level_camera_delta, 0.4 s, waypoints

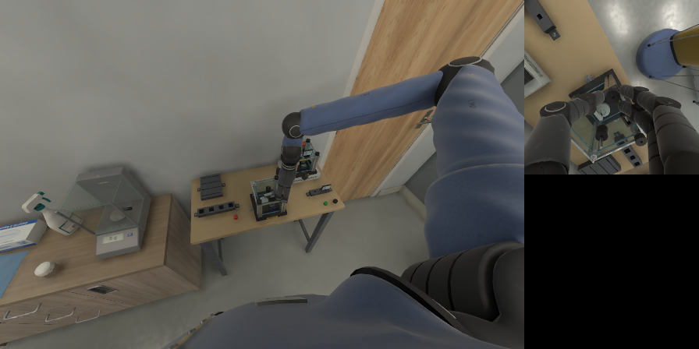R 104 692 492, -2 100 -5, -33 -6 -94, 24, tips 0 -24 176, 15 22 178, -15 23 178. Base. Head -14 48. Camera 858, 0 75 67, 100 0 0

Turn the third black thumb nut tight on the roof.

R500502501500503501492t500504500i500499500m500494501 B500500500 E500500
